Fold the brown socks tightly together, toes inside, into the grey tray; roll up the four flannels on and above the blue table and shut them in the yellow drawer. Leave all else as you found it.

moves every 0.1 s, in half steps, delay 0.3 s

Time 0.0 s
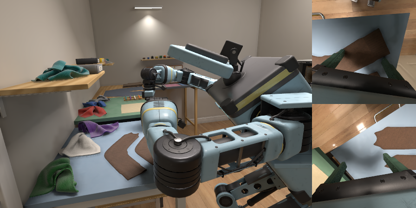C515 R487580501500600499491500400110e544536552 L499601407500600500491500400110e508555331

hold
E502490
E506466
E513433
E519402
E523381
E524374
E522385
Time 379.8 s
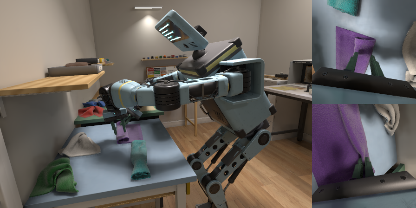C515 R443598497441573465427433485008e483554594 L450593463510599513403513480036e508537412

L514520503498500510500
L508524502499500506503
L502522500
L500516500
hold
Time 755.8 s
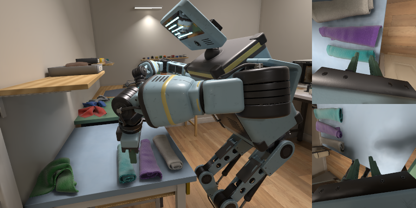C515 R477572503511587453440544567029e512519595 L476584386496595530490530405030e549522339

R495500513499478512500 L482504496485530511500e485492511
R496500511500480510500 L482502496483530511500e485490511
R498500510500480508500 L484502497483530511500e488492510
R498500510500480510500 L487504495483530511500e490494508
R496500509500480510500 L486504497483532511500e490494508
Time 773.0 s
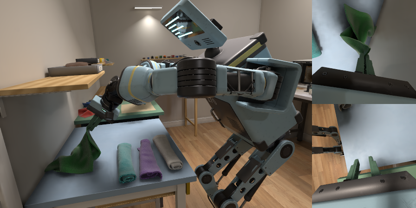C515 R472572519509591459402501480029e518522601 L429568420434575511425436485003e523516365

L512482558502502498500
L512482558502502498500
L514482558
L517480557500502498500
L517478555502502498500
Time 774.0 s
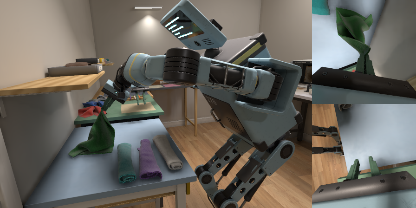C515 R472572519509591459402501480029e518523601 L436557452437576515423439484003e517509382

L526464540502502492500
L529460537504502493500
L532458531504502491500
L534456522504502489500
L538454514505500487500
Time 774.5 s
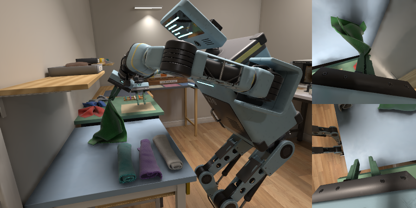C515 R472572519509591459402501480029e518523601 L442548464443580518418445483003e516504390

L541456509503500486500
L542456507503500486500e511470504
L544456503503500486500
L547458500503500486500
L553466499502500482500
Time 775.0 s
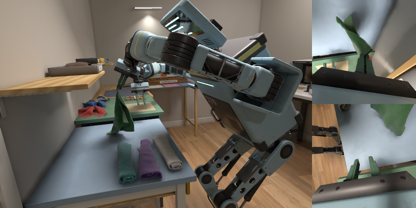C515 R472572519509591459402501480029e518523601 L452536470451585521413454482003e517499392

L556472496502500480500
L559478490501500478500
L559484484501500476500e512488484
L548490484500498480500
L533494487501498486500
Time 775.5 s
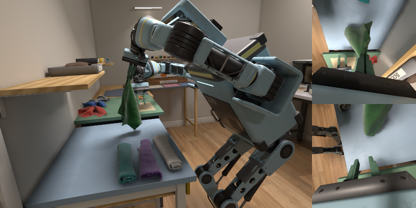C515 R472572519509591459402501480029e518523601 L466526470464590523407468481003e521493391

L518498494500500492500
hold
hold
hold
hold
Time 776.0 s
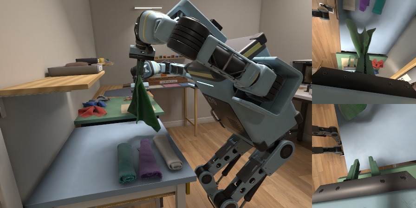C515 R472572519509591459402501480029e518523601 L477523467478595523404483480003e523491387

hold
hold
hold
hold
hold
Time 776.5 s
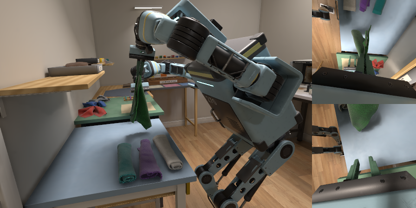C515 R472572519509591459402501480029e518523601 L477523467478595523404483480003e523491387

hold
hold
hold
hold
hold
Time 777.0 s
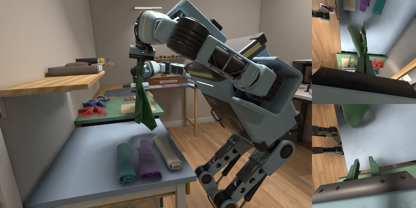C515 R472572519509591459402501480029e518523601 L477523467478595523404483480003e523491387

hold
hold
hold
hold
hold
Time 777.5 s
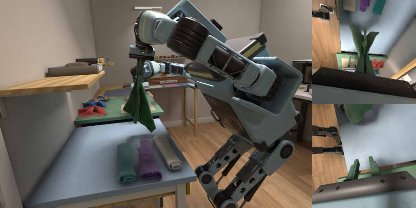C515 R472572519509591459402501480029e518523601 L477523467478595523404483480003e523491387

hold
hold
hold
hold
hold
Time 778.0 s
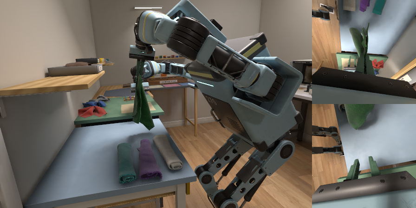C515 R472572519509591459402501480029e518523601 L477523467478595523404483480003e523491387

hold
hold
hold
hold
hold
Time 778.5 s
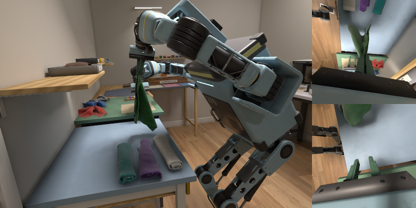C515 R472572519509591459402501480029e518523601 L477523467478595523404483480003e523491387

hold
hold
hold
hold
hold
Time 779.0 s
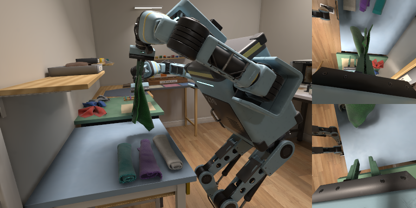C515 R472572519509591459402501480029e518523601 L477523467478595523404483480003e523491387

hold
hold
hold
hold
hold
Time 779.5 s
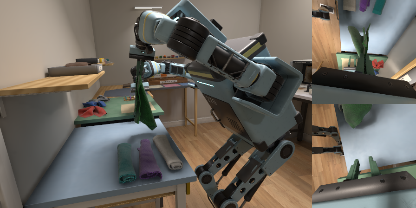C515 R472572519509591459402501480029e518523601 L477523467478595523404483480003e523491387

R500498500498498500500 L502500500500506500500
R500496500496498499500 L502500498498512502500
R498496498492498498500 L502500498495518505500
R499494496491498496503 L502498500494524507500
R501494496491496496500 L502498500495528505500
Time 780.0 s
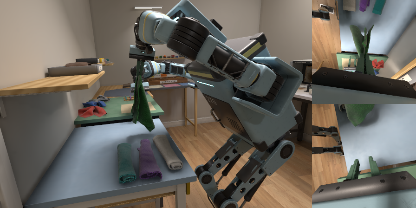C515 R472572519510590458402501479029e518523601 L477523467478595524403482483003e522491387

R499494496491496496500 L502498500495528505500
R499494496491496496500 L502498500494528507500
R499492496490496498500 L502500500492528509500
R499494496490496498500 L502500498492526509500e503498497
R499494496491496496500 L504498499494526507500
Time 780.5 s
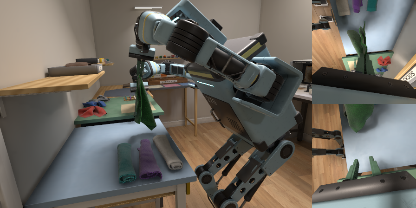C515 R472570518513586451403502477032e519524601 L477523467479595524403477504003e522493387

R499494494491496496500 L502498498494528507500
R499492494491498496500 L502498500494528507500
R499492496489498496500 L502498500494528507500
R499494496489496496500 L502498500492528507500
R499494494491496496500 L502500500492526507500
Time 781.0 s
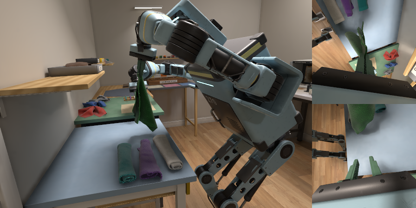C515 R472568517518581444404503473032e518524601 L478522466478595524409471530003e521493387

R499494494491496496500 L502500500494526507500
R499492494491496496500e497496497 L502498498494528507500e500500498
R497492495491496496500 L502498498494528507500
R497492495490496498500 L502498500494526507500
R499494494491496496500 L502500500492526507500
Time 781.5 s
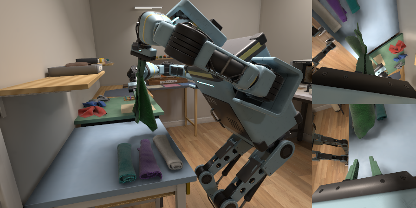C515 R471566516523575437405504470032e518525601 L479522467478595524422468554003e521495387

R499494494491498496500 L502498500492528507500
R499494494491498496500 L500498500494528507500
R498492491489496496500 L500498498494528507500
R498492491489496496500 L502500498494528507500e500498500
R498494491491496496500 L502498498494526507500
